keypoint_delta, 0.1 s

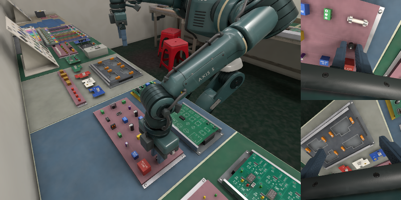R -144 249 781, 0 100 0, 29 0 -96, 110. L 5 422 257, -1 100 0, 59 0 -80, 19. Base. Camera 454, -2 63 77, 100 4 0

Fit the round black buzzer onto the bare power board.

R500500500 L500505500500500500500500500
